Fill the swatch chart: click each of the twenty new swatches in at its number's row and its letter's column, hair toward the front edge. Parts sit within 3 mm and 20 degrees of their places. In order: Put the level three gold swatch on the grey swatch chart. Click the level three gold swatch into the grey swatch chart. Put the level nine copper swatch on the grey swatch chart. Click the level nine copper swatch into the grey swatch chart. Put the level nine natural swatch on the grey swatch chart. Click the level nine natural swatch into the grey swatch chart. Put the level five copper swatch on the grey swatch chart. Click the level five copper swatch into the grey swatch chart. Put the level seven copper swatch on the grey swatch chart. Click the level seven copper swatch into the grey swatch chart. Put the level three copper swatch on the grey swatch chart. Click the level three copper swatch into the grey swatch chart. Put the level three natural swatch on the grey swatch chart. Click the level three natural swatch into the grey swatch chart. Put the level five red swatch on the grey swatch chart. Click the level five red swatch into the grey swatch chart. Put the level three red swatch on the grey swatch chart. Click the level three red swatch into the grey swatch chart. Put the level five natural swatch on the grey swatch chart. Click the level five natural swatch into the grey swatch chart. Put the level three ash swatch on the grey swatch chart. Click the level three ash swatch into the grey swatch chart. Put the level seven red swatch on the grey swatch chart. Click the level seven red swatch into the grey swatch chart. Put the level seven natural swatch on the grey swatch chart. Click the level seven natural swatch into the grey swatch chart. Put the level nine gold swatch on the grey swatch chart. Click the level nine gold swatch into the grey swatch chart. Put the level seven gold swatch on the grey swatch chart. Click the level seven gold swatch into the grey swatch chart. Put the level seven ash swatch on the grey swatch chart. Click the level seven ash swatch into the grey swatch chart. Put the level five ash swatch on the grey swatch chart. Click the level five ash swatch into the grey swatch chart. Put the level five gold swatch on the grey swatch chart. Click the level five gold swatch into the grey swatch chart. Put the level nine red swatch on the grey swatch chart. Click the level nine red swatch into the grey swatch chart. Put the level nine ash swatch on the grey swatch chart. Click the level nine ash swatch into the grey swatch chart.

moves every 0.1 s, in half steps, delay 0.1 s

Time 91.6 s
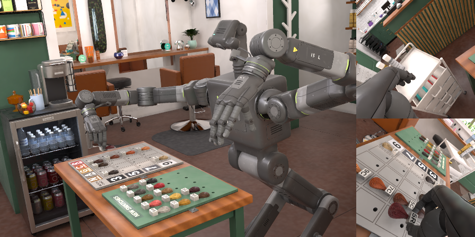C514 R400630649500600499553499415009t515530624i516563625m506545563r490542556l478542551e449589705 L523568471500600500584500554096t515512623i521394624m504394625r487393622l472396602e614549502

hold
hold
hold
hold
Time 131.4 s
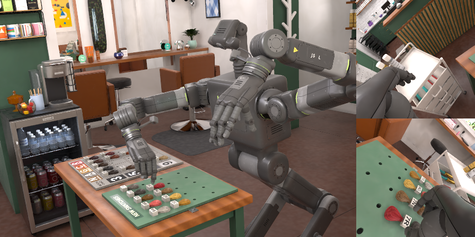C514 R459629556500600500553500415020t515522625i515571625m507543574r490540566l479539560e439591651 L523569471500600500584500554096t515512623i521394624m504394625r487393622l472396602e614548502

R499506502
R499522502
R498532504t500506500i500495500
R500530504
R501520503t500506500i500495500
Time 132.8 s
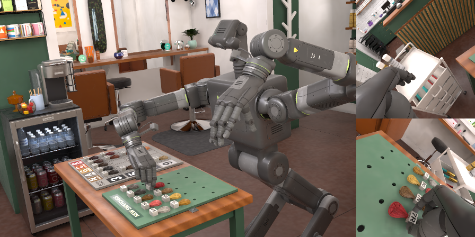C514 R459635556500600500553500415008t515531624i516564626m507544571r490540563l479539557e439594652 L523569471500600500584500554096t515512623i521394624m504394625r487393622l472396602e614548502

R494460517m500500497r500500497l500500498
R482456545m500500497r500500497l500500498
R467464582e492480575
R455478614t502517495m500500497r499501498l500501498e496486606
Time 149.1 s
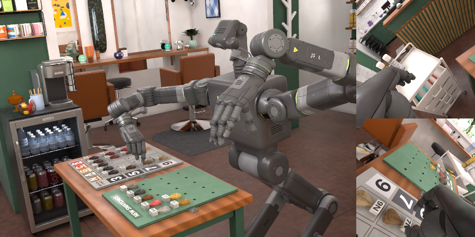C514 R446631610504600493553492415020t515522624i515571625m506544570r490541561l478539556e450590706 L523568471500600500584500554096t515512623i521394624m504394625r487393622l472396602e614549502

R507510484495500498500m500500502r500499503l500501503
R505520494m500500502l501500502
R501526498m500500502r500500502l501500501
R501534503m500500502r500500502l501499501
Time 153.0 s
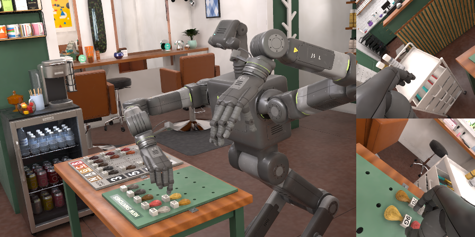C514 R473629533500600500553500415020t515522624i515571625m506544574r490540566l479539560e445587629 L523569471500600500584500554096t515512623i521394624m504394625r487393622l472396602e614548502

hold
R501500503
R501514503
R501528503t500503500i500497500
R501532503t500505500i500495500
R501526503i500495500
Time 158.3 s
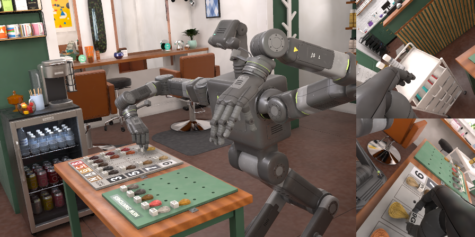C514 R446634647500600500553500415009t515530624i516563625m507545563r490543556l478542551e471581729 L523568471500600500584500554096t515512623i521394624m504394625r487393622l472396602e614549502

R500510500
R500508500
hold
hold
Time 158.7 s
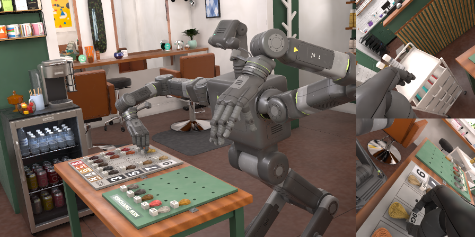C514 R446636647500600500553500415009t515530624i516563625m507545563r490543556l478542551e471581729 L523568471500600500584500554096t515512623i521394624m504394625r487393622l472396602e614549502

R500500500
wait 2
Rt501509498i501491498
R500500500t501500500i500499500
Rt500499500i500501500
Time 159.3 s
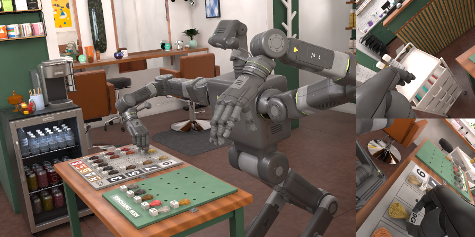C514 R446636647500600500553500415010t515529625i515564626m507545563r490543556l478542551e471581729 L523568471500600500584500554096t515512623i521394624m504394625r487393622l472396602e614549502

Rt500498500i500501500
R500498500t500498500i500502500
R500494500t500498500i500502500
R498486499496500498500t500495500i500506500m500499504r500499504l500499503
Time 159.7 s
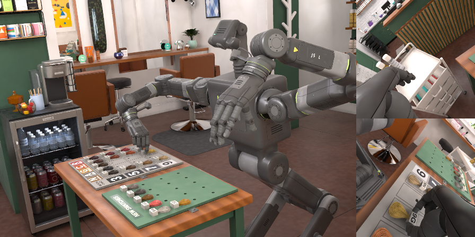C514 R446636647500600500553500415014t515527625i515566626m507545563r490543556l478542551e471581729 L523568471500600500584500554096t515512623i521394624m504394625r487393622l472396602e614549502

R500480496494500495500m500499506
R503476488490500493500r500498507l501498506
R507478479490500493500m500500506r500500504l500499503
R510486474492500494500m500500506r500501503l500500503
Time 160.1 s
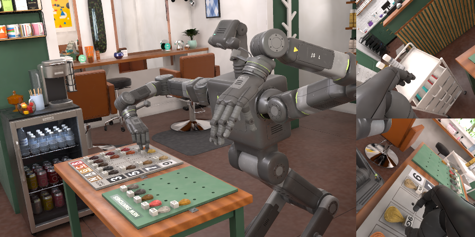C514 R447632644504600494553493416020t515523625i515571626m507544569r490541562l478540556e471581729 L523568471500600500584500554096t515512623i521394624m504394625r487393622l472396602e614549502

R512498474494500495500r500500502l500500502
R507510484
R503518493
R501524498r500499501l501500501
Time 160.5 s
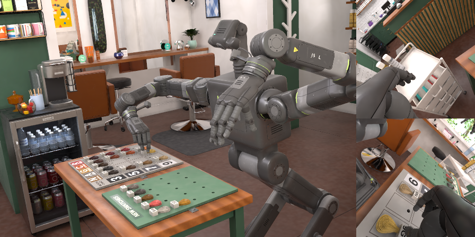C514 R448632641506599492553490416021t515522624i515572626m507544574r490541564l478540558e469582728 L523568471500600500584500554096t515512623i521394624m504394625r487393622l472396602e614548502

R500532500r500500502
R502534501r500500502
Rr500499501l500499501
hold
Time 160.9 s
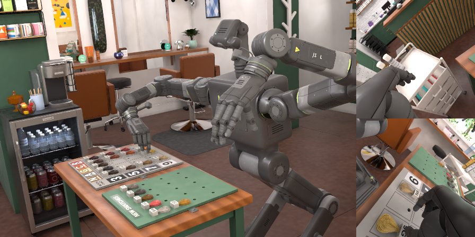C514 R448633641504600493553492415020t515523624i515572626m507544574r490541566l479540559e469582728 L524568471500600500584500554096t515512623i521394624m504394625r487393622l472396602e614548502

hold
Rt500499501
R503518499
R503494499
R502476495t500499502
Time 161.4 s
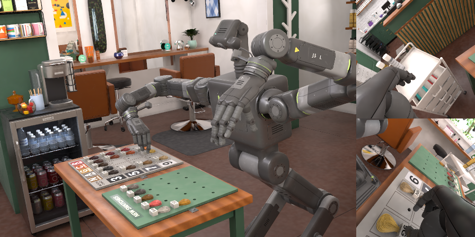C514 R448633641504600494553492416020t515522624i515572626m507544574r490540566l478539559e469582728 L523569471500600500584500554096t515512623i521394624m504394625r487393622l472396602e614549502

R503466488
R509470467t500501500
R517480438499500502500t500501499e463508470
R524490408501500503500e442512448
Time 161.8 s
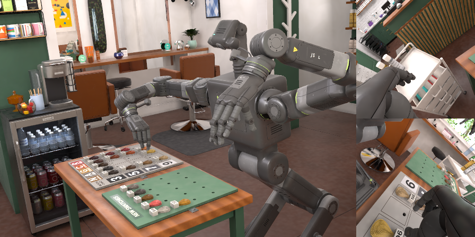C514 R450628636506599492553490416021t515522625i515572626m507544574r490540566l478539559e465583725 L523568471500600500584500554096t515512623i521394624m504394625r487393622l472396602e614548502

R530496384504500502500e426514425
R534500371
R536500367502500501500
R537500365501502503500
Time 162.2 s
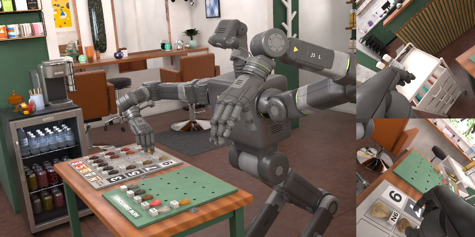C514 R456627613505600494553493416020t515522624i515572626m507544574r490540566l478539559e450586707 L523568471500600500584500554096t515512623i521394624m504394625r487393622l472396602e614548502

R535498364501502503500e436506370
R535498364501500503500e446498366
R537498365501500503500
R536498367501500503500
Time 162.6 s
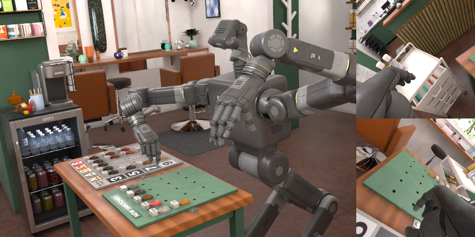C514 R463627586503600496553495416020t515522624i515572626m507544574r490540566l478539559e439587679 L523569471500600500584500554096t515512623i521394624m504394625r487393622l472396602e614548502

R535498369501502503500
R535498369501502503500e498492359
R535498369501500503500e511488360
R536498367501500503500e524490359
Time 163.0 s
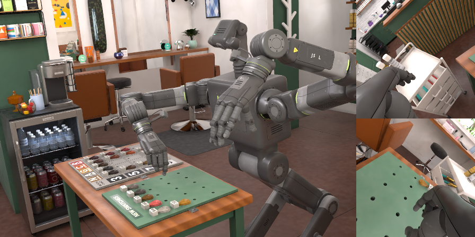C514 R471627559502600498553497415020t515522624i515572626m507544574r490540566l478539559e438586650 L523569471500600500584500554096t515512623i521394624m504394625r487393622l472396602e614548502

R535500369501500503500e536492363
R532500376e544494373
R528502390501500503500
R522504413
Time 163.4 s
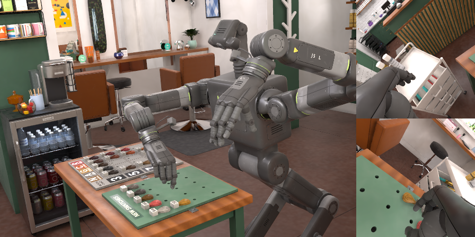C514 R478627533501600500554499416020t515522624i515572626m507544574r490540566l478539559e447584625 L523569471500600500584500554096t515512623i521394624m504394625r487393622l472396602e614548502

R516510441
R506510468
R501506487
hold
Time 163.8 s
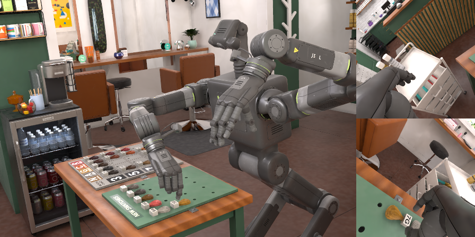C514 R480629521500600501553500415020t515522624i515572626m507544574r490540566l478539559e452585617 L523569471500600500584500554096t515512623i521394624m504394625r487393622l472396602e614548502

hold
hold
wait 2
R500496504
R499496506
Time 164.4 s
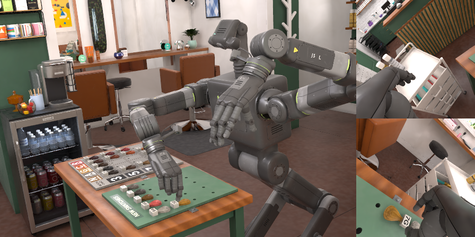C514 R480630521500600500553500415020t515522624i515572626m507544574r490540566l478539559e452585617 L523569471500600500584500554096t515512623i521394624m504394625r487393622l472396602e614548502

hold
hold
hold
R503514503
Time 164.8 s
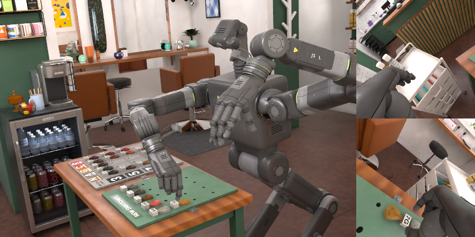C514 R480629522500600500553500415020t515522624i515572626m507544574r490540566l478539559e451585617 L523569471500600500584500554096t515512623i521394624m504394625r487393622l472396602e614548502

R504528502t500502500i500496500
R503532503t500505500i500493500
R501524503
R501516503t500504500i500493499
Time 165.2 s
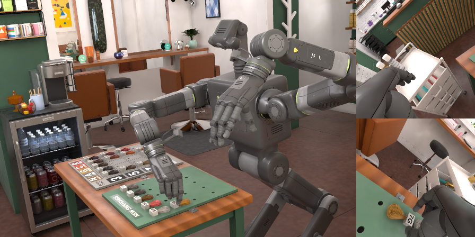C514 R481635522500600500553500415015t515525624i515567626m507544574r490540566l478539559e452589617 L523569471500600500584500554096t515512623i521394624m504394625r487393622l472396602e614548502

R501508503t500504500i500493500
R501502503t500504500
Rt501505499i501494499
R501498503t501512497i502489496m500500497r500500498l501501498
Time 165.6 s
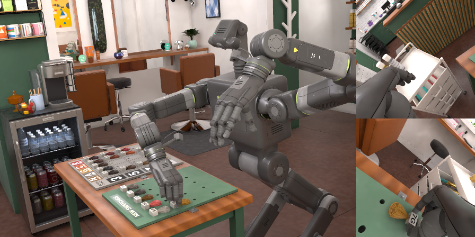C514 R481636522500600500553500415011t515528625i515563626m507544574r490540566l478539559e452589617 L523569471500600500584500554096t515512623i521394624m504394625r487393622l472396602e614548502

R499496502t502517494i503483493r500500497
R499490502m500500497l501501497
R499482502t502518495i503482494m500500497r500500497
R501472503m500500497r500500497l500500498e499478497
R499464508m500500497r500500497l500500498
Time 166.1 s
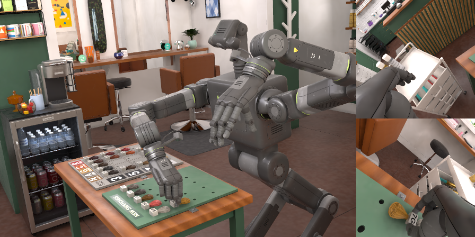C514 R481634521500600500553500415009t515528624i516562625m507544570r490540562l479540556e452588617 L523569471500600500584500554096t515512623i521394624m504394625r487393622l472396602e614548502

R488458532t501518495m500500497r500500497l500500498
R475456561
R458470597m500500497r500501497l500501498
R447486621e449496613
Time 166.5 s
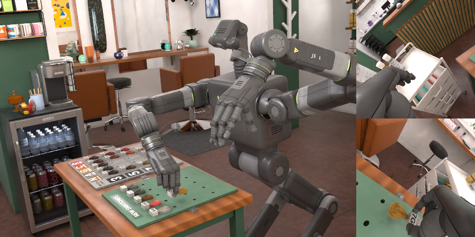C514 R477627529500600500553500415009t515529624i516562626m507544567r490540559l479540554e445584627 L523569471500600500584500554096t515512623i521394624m504394625r487393622l472396602e614548502

R442496634t502518495m500500497l500501498e455500629
R442498638e466504634
R443498636m500501498r499501499l500501498e477508632
R442500638503500499500e488508637
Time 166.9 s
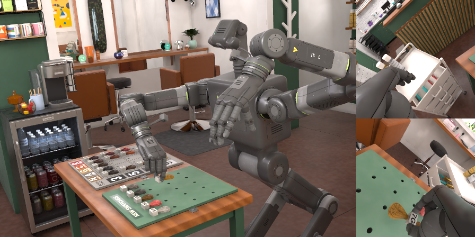C514 R466626555500600499553499415009t515529624i516562626m507544564r490541557l478541552e438585655 L523568471500600500584500554096t515512623i521394624m504394625r487393622l472396602e614548502

R441500636e500506632
R440498637r500502499e511504635
R440500637e522502631
R440498637
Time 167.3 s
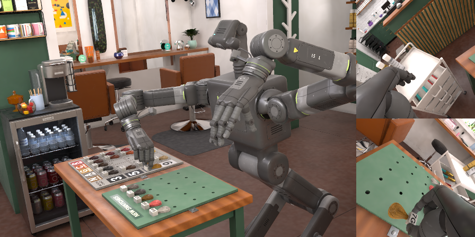C514 R454626582500600500553500415010t515529624i516562626m507545563r490542556l478542551e439586682 L523569471500600500584500554096t515512623i521394624m504394625r487393622l472396602e614548502

R443500636
R443500636
R441500636
R440498633
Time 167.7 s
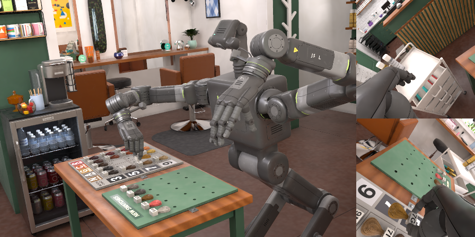C514 R442626609500600500553500415010t515529624i516562626m507545563r490543556l478542551e448586704 L523569471500600500584500554096t515512623i521394624m504394625r487393622l472396602e614549502

R447502621e548486572
R456508603
R470516572
R480522544
